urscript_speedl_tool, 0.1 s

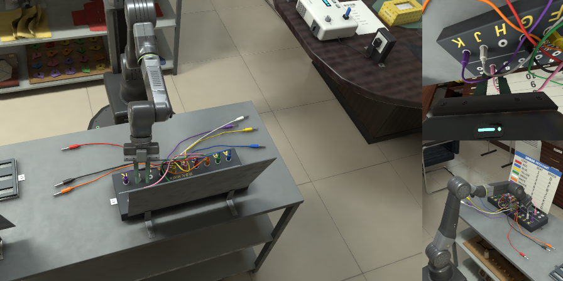R -94 1125 678, 7 82 -57, 99 1 13, 22. Base. Camera 1232, 9 79 60, 99 -12 0

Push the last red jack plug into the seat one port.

speedl(in_tool([0.030, -0.025, -0.122, -0.26, 0.44, -0.47]), a=5)
rq_move(203)
set_base([0.000, 0.000, 0.00])
